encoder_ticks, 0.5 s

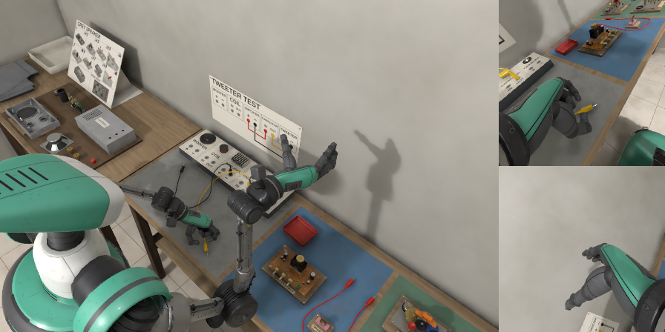R joints 54 15 2 126 5 -80 104, 563 -257 1337, 86 50 12, 51 -86 -5, 96, tips 15 -12 123, 21 106 124, 4 106 125, -13 107 122, -28 104 102. L joints 44 42 -62 123 42 -59 45, 387 -23 830, -18 -29 -94, -85 53 0, 15, tips 17 -26 106, 17 -69 108, 7 -43 74, -10 -40 66, -22 -40 59. Torso joints 238. Base. Camera 6 -599 1940, 49 47 -73, 70 -72 1
2665,2214,2073,3486,2103,1143,3234,96,15,-12,123,21,106,124,4,106,125,-13,107,122,-28,104,102,2546,2520,1339,3446,2528,1379,2557,15,17,-26,106,17,-69,108,7,-43,74,-10,-40,66,-22,-40,59,238,0,0,2048

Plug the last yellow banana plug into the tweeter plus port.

2665,2214,2073,3486,2103,1143,3234,96,15,-12,123,21,106,124,4,106,125,-13,107,122,-28,104,102,2517,2507,1322,3400,2493,1423,2546,16,17,-25,107,17,-69,108,7,-43,74,-10,-40,65,-22,-40,58,238,0,0,2048
